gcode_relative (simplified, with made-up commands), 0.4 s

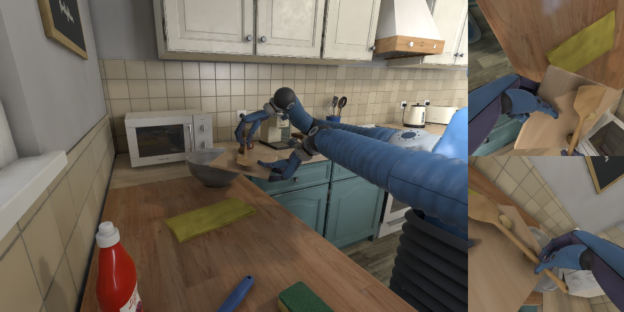R 578 -563 190, 20 -17 -97, 92 -32 24, 9, tips 15 35 144, 23 58 142, 5 58 142, -11 57 138. L 582 -425 141, 51 -86 -11, -3 -14 99, 10, tips 15 -33 145, 23 -58 143, 6 -58 143, -9 -36 58. Camera 961 269 416, -35 -89 -29, -93 37 -1

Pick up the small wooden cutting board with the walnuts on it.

T1 G91 G1 X-1.7 Y-27.5 Z-1.3 A0.0 B-0.1 C-11.2 S0.0
T2 G91 G1 X26.3 Y-32.6 Z-2.5 A-0.3 B0.0 C-11.4 S0.0
T2 M100 (thumb) 0.0 -1.3 0.2
T2 M100 (middle) 0.4 1.0 0.0
